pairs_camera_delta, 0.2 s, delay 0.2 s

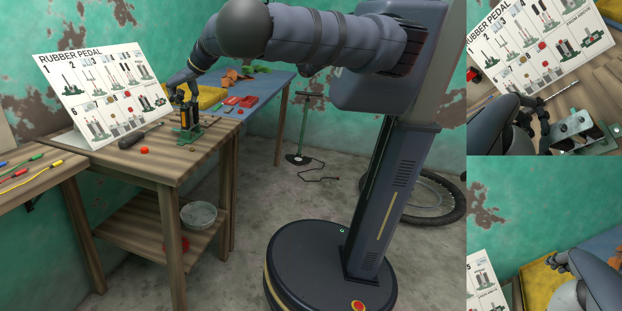R -9 -475 1085, -76 65 -5, -48 -49 73, 96, tips 15 -12 123, 21 106 124, 4 106 125, -13 107 122, -28 104 102. L -157 -149 842, -2 88 47, 97 13 -21, 0, tips 16 -35 106, 24 -54 108, 7 -43 68, -9 -40 60, -21 -40 55. Base. Camera 1190, 3 -88 -48

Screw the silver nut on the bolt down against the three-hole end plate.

R: position x=-1 y=+0 z=+1 rotation rx=+0.0 ry=+0.1 rz=+0.0 | L: position x=-1 y=+0 z=+3 rotation rx=-0.9 ry=+33.5 rz=+18.6 grip=+1 thumb thumb_x=+2 thumb_y=-9 thumb_z=-5 index index_x=-3 index_y=+9 index_z=-5 middle middle_x=+0 middle_y=+0 middle_z=-4 ring ring_x=-1 ring_y=-1 ring_z=-4 little little_x=+0 little_y=-1 little_z=-3 | base forward=+0 left=+0 turn_left=+0.0
